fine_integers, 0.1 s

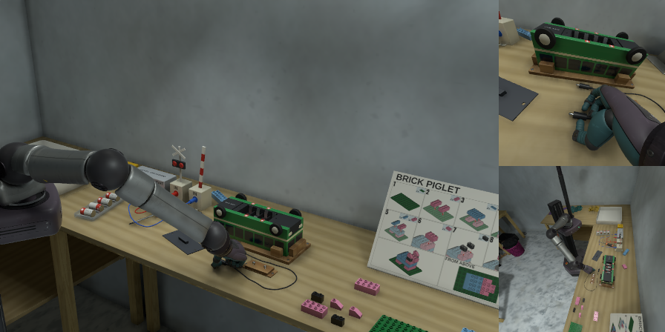R 590 -163 -1, -12 41 -91, 96 27 0, 9, tips 17 29 106, 18 64 108, 7 43 74, -10 40 66, -21 39 59. Base. Camera 28 -1599 943, 38 85 -37, 91 -41 0
59047,-16300,-130,-16669,-22078,-3690,945,1729,2932,10634,1759,6424,10817,653,4328,7383,-976,4026,6596,-2132,3928,5945,0,0,0

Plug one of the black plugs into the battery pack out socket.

58911,-16394,-314,-16669,-22071,-3695,367,1727,3336,10624,1759,5925,10817,652,4331,7396,-977,4026,6604,-2108,3931,5954,-7,2,1
